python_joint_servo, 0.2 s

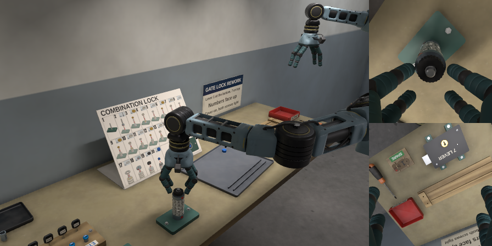R joints 146 33 -125 82 134 -98 -26, 471 -198 379, 0 0 -100, 45 90 0, 112, tips 19 -66 131, 19 66 131, -19 66 131, -19 -66 131. L joints 67 79 -64 64 -95 91 28, 433 611 112, 0 0 -100, 72 70 0, 36, tips 18 26 131, 19 -26 131, -19 -26 131, -19 26 131. Torso joints 660. Base. Camera -143 1153 660, 66 -64 -39, -69 -72 2
right.servo_j([2.546, 0.574, -2.189, 1.438, 2.331, -1.705, -0.452])
right.gripper.move(0.112)
right.move_thumb(0.019, -0.066, 0.131)
right.move_index(0.019, 0.066, 0.131)
right.move_middle(-0.019, 0.066, 0.131)
right.move_ring(-0.019, -0.066, 0.131)
left.servo_j([1.165, 1.379, -1.110, 1.120, -1.663, 1.592, 0.491])
left.gripper.move(0.036)
left.move_thumb(0.018, 0.026, 0.131)
left.move_index(0.019, -0.026, 0.131)
left.move_middle(-0.019, -0.026, 0.131)
left.move_ring(-0.019, 0.026, 0.131)
torso.move(0.660)
base.move(0.000, 0.000, 0.000)

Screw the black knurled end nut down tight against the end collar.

left.servo_j([1.205, 1.328, -1.123, 1.015, -1.689, 1.600, 1.132])
left.move_thumb(0.018, 0.027, 0.131)
left.move_middle(-0.019, -0.026, 0.130)
left.move_ring(-0.019, 0.025, 0.130)
